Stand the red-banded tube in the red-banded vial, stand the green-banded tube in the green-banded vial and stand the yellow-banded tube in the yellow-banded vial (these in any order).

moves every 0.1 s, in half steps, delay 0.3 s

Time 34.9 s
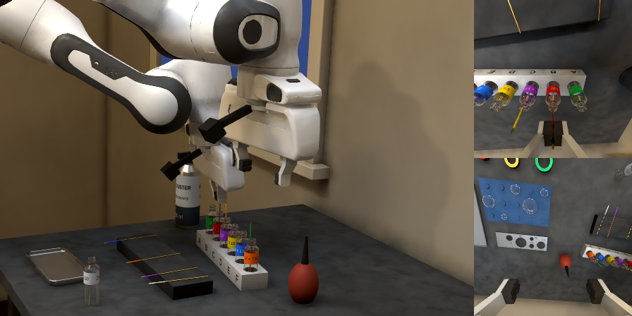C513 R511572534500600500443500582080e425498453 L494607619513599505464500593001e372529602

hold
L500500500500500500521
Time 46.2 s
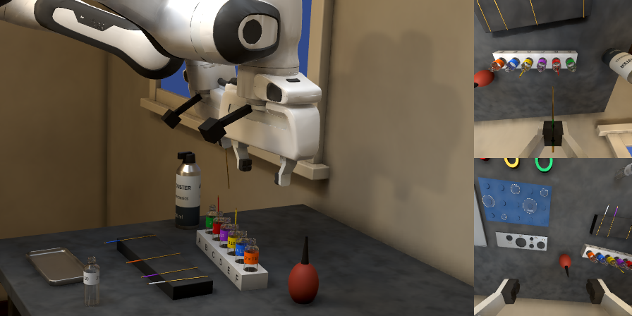C513 R511572535500600500443500582080e425498453 L495578619521597508464500593001e366521598

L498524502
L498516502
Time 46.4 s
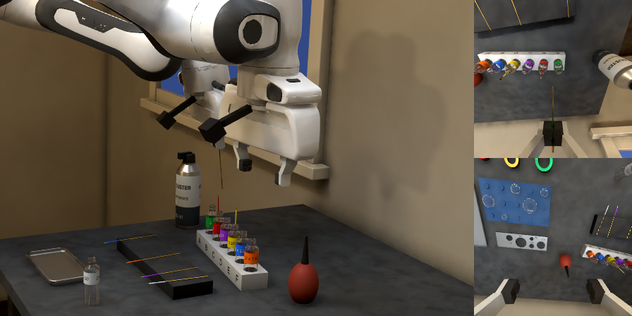C513 R511572534500600500443500582080e425498453 L492581627520598508464500593001e364520601

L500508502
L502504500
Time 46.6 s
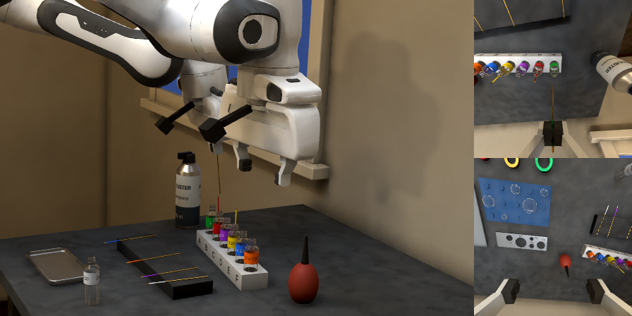C513 R511572534500600500443500582080e425498453 L491585628520598507464500593001e364520602

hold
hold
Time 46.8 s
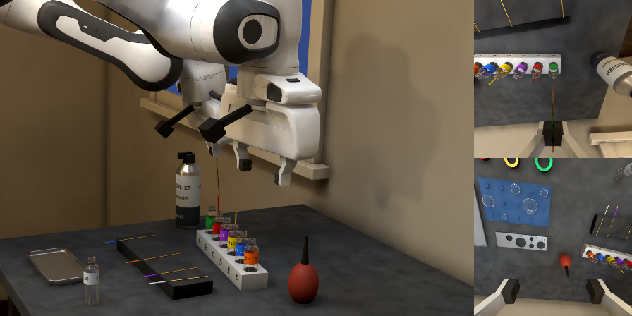C513 R511572535500600500443500582080e425498453 L491586628520598508464500593001e364520602

L496498499497500505500
L494498499496500511500
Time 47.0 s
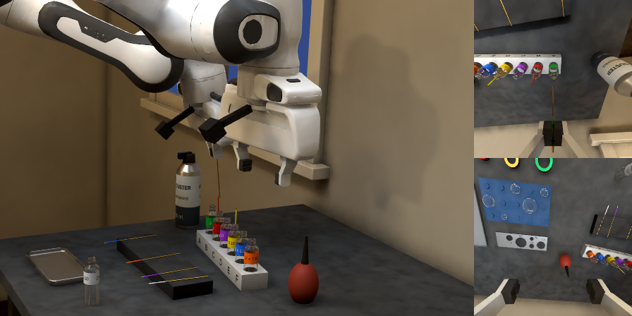C513 R511572534500600500443500582080e425498453 L491586628520598508464500593001e365521602

L494498499496500511500
L496500499496500509500
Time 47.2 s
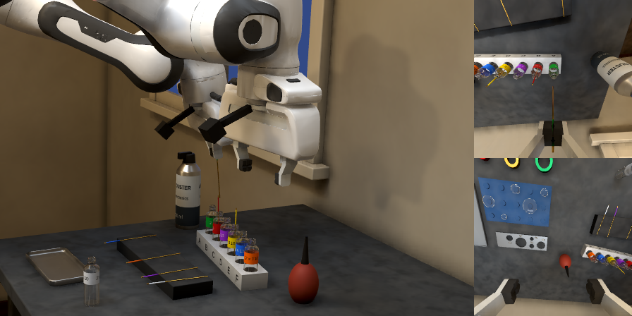C513 R511572534500600500443500582080e425498453 L491586628519598507464500593001e365521602

L496500501497500507500
L498504500
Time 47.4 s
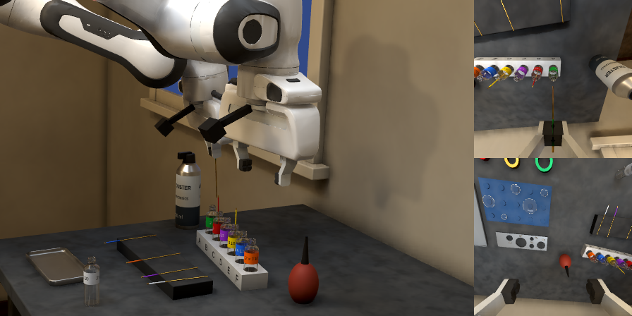C513 R511572534500600500443500582080e425498453 L491586628515599506464500593001e365522602

L500504500
L500502500
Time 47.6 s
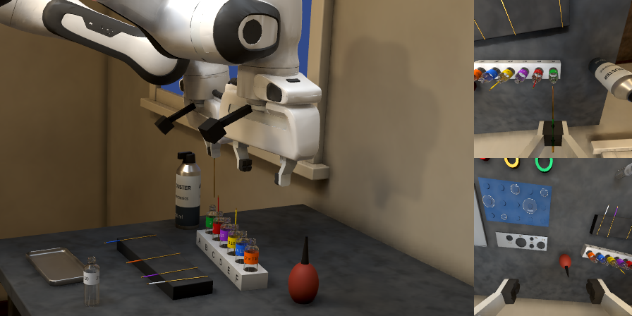C513 R511572534500600500443500582080e425498453 L490586628512599504464500593001e366523603

hold
hold
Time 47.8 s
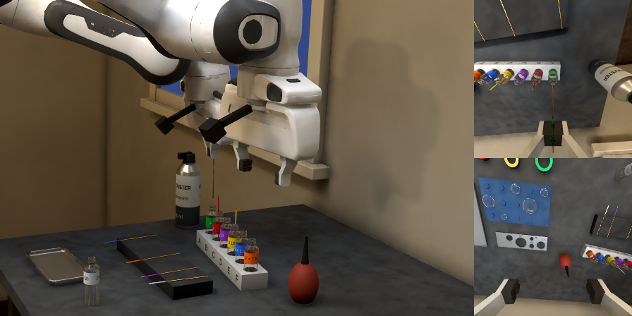C513 R511572534500600500443500582080e425498453 L490586628511599504464500593001e367523603

hold
L500506500
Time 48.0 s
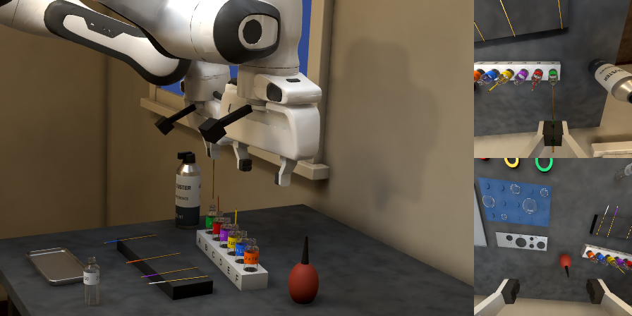C513 R511572534500600500443500582080e425498453 L490587628511599504464500593001e367523603

L498516500
L498524500
L500528500
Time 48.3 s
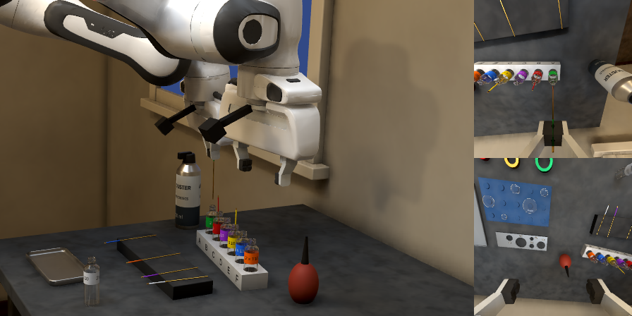C513 R511572534500600500443500582080e425498453 L490587628511599504464500593001e367523603

L500540500
L500554500
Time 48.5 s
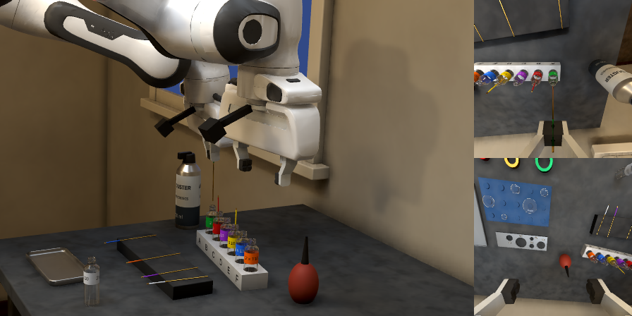C513 R511572534500600500443500582080e425498453 L490588628511599504464500593001e367523603

L500564500
L500566500
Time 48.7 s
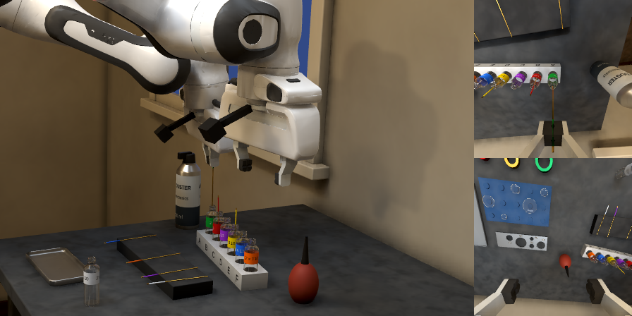C513 R511572534500600500443500582080e425498453 L490591628511599504464500593001e367524603

L500552500
L500534500
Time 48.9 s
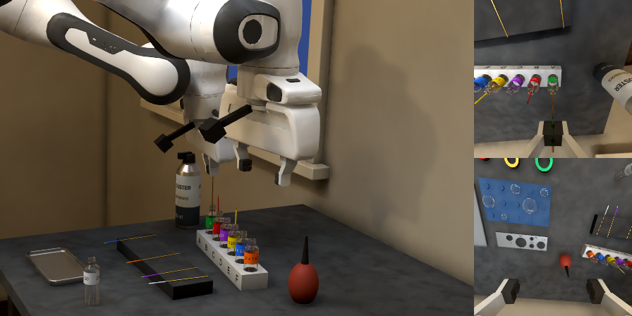C513 R511572534500600500443500582080e425498453 L490597628511599504464500593001e368525603

L500514500
hold
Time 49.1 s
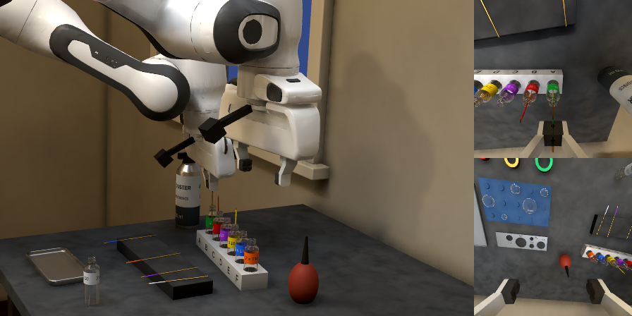C513 R511572535500600500443500582080e425498453 L490604628511599504464500593001e370527604

hold
L500500500
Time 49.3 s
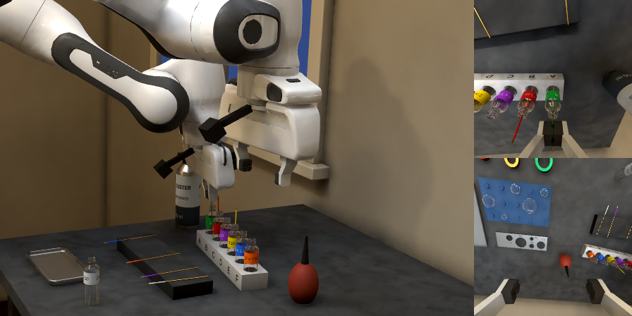C513 R511572535500600500443500582080e425498453 L490608628511599504464500593001e370528604

L500500500500500500521
hold
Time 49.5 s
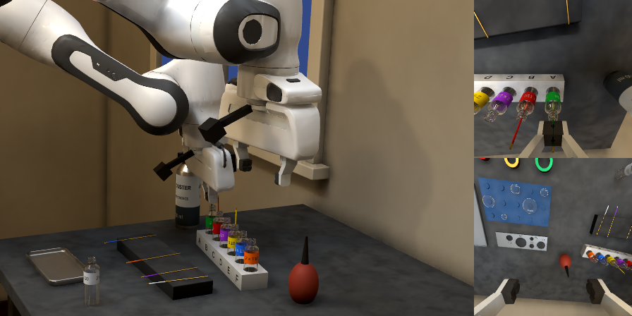C513 R511572534500600500443500582080e425498453 L490609628511599504464500593001e370528604

hold
hold
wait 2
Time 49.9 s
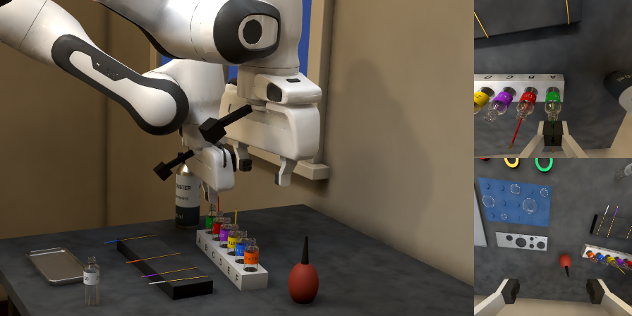C513 R511572534500600500443500582080e425498453 L490609628511599504464500593001e370528604

L500498500
L500486500
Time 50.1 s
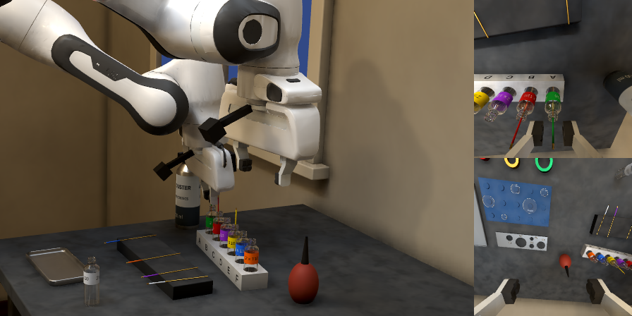C513 R511572535500600500443500582080e425498453 L490609628511599504464500593022e370528604

L500466500
L500442500
L498428498
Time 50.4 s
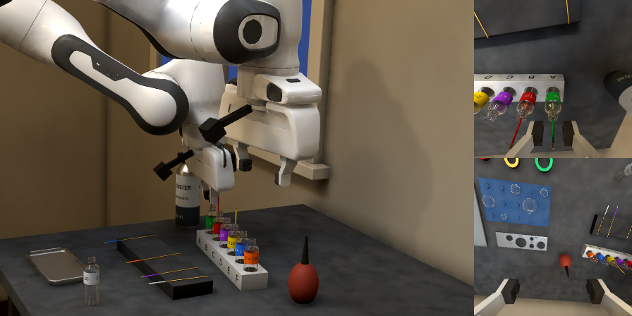C513 R511572534500600500443500582080e425498453 L490609628511599504464500593022e370528604

L496422499
L493426497
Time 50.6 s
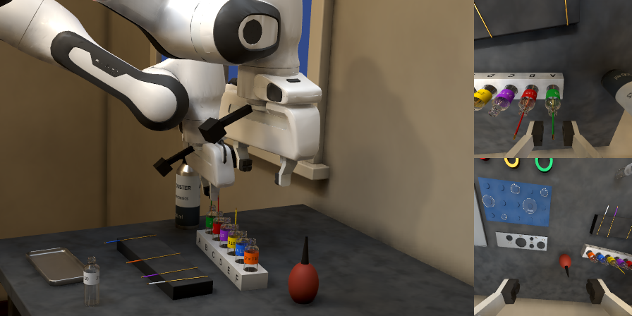C513 R511572535500600500443500582080e425498453 L490605628511599504464500593022e370527604

L493446497
L496466499
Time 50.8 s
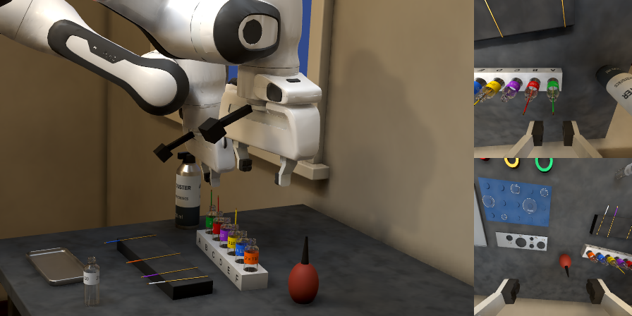C513 R511572535500600500443500582080e425498453 L490598628511599504464500593022e368524603

L498484500
L500490500
